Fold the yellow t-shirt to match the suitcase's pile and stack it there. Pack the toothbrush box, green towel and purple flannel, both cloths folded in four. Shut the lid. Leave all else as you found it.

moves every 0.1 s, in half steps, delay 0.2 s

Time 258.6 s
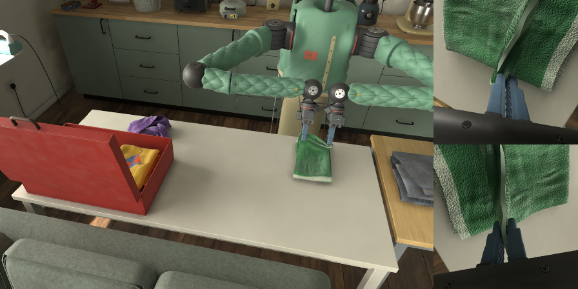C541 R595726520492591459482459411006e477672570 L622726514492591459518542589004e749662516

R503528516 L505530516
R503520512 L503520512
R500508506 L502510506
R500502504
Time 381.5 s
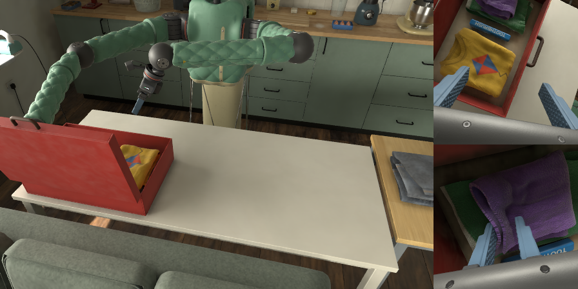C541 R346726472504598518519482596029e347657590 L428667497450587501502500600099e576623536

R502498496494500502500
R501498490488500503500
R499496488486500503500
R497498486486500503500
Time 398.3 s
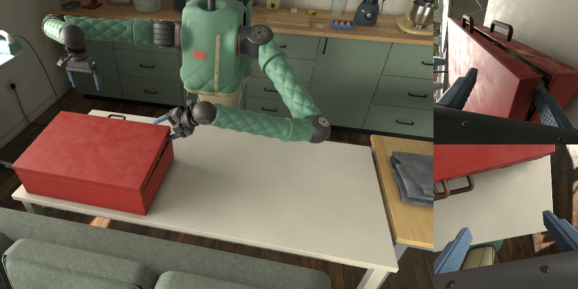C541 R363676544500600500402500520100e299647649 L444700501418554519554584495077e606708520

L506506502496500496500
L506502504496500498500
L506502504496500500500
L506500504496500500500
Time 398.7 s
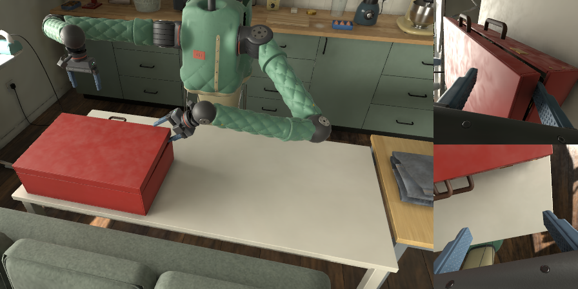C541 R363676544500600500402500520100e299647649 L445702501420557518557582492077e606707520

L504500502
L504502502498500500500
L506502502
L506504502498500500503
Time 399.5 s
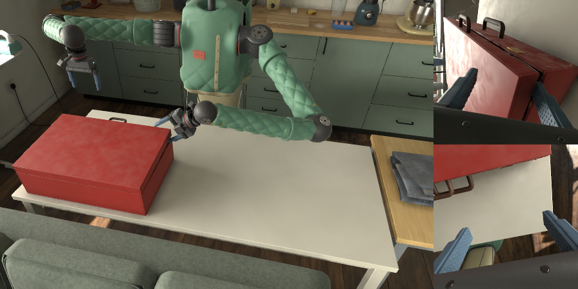C541 R363676544500600500402500520100e299647649 L446703501419557516555582489077e608708521

L512508499
L514508499
L516508499
L518506499
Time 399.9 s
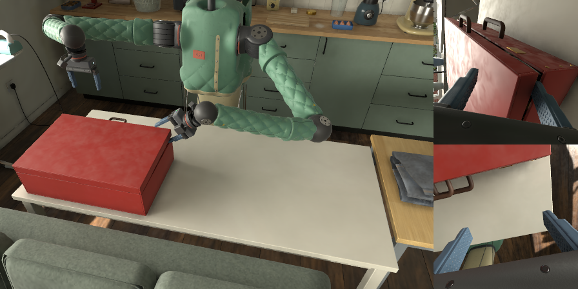C541 R363676544500600500402500520100e299647649 L446703501419556516555583489075e608708521

L522502497
L528498496
L532490496
L534484496
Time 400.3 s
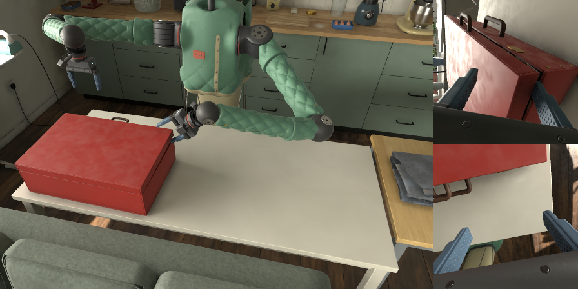C541 R363676544500600500402500520100e299647649 L448703501419556516555583489077e610708522

L532478496
L524482499e514486501
L516486499
hold
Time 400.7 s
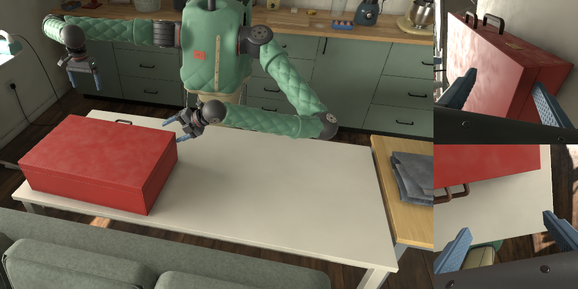C541 R363676544500600500402500520100e299647649 L455701499420557516556582489079e615706524

hold
L504498502
hold
hold
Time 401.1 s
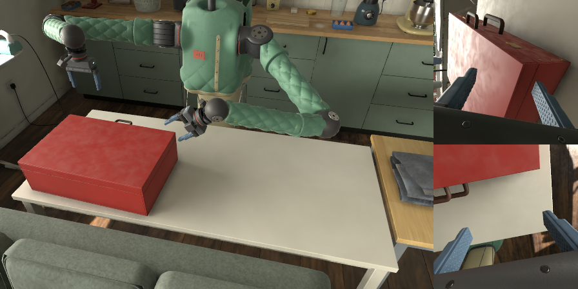C541 R363676544500600500402500520100e299647649 L456699499420558516557582489079e616704524

hold
L510490501
L520484501498500498503
L534474502498500494500
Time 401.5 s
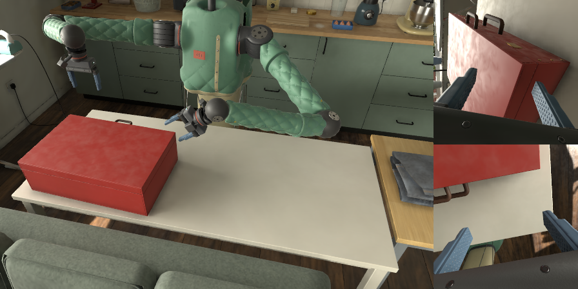C541 R363676544500600500402500520100e299647649 L457699499420558516557582489079e617704524

L544466501498500492505
L556458501497500490500
L562456502499500490503
L564452502499500490500
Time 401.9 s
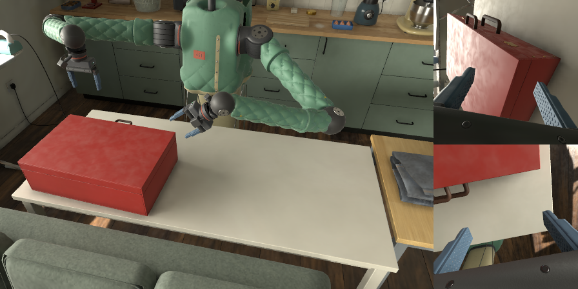C541 R363676544500600500402500520100e299647649 L464694499422561515560579488084e621700525

L562456502497500490500e529458508
L556458501497500490500
L552462501499500490503
L538472502500500494500
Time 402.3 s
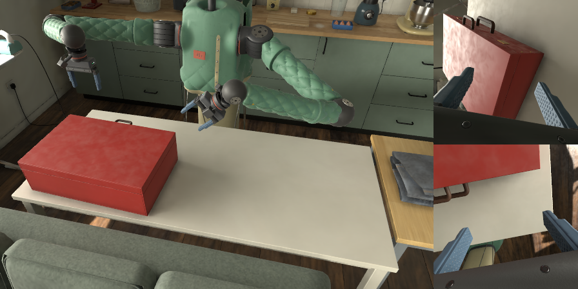C541 R363676544500600500402500520100e299647649 L477684499427567514566574487087e629691527

L528478502500500496500
hold
L506494502
hold
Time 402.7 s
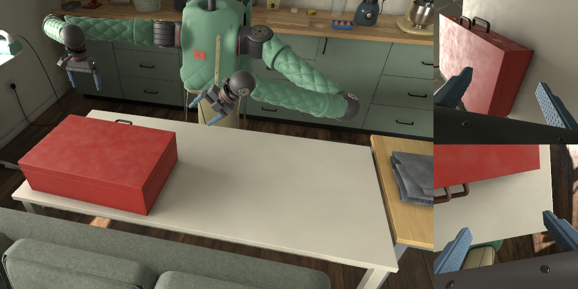C541 R363676544500600500402500520100e299647650 L484679499430570513569571487090e634686530

hold
hold
hold
hold
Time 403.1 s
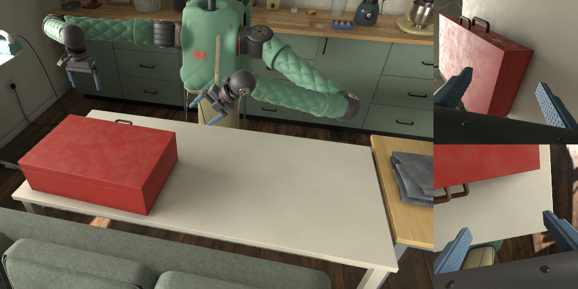C541 R363676544500600500402500520100e299647649 L484679499430571514569571487090e634686530

hold
hold
hold
hold
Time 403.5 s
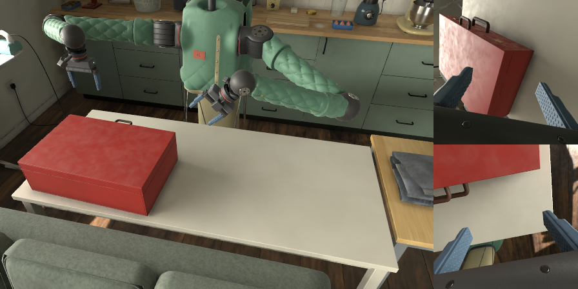C541 R363676544500600500402500520100e299647649 L484679499430571513569571487090e634686530

done
